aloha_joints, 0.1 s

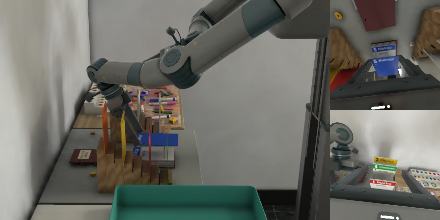R joints 39 45 -83 131 -19 -85 87, 570 -189 260, 88 0 -47, -1 -100 0, 128. L joints 50 0 -62 49 61 -103 41, 551 5 96, -47 2 -88, -4 -100 0, 104. Torso joints 902. Base. Camera 477 1567 760, -1 -94 -34, -100 1 1
[0.881, -0.004, -1.079, 0.859, 1.071, -1.803, 0.719, 0.81, 0.677, 0.784, -1.449, 2.284, -0.323, -1.477, 1.519, 1.00, 0.902, 0.000, 0.000, 0.000]

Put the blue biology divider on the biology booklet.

[0.886, -0.011, -1.080, 0.839, 1.070, -1.798, 0.708, 0.75, 0.679, 0.783, -1.447, 2.275, -0.319, -1.468, 1.519, 1.00, 0.902, 0.000, 0.000, 0.000]
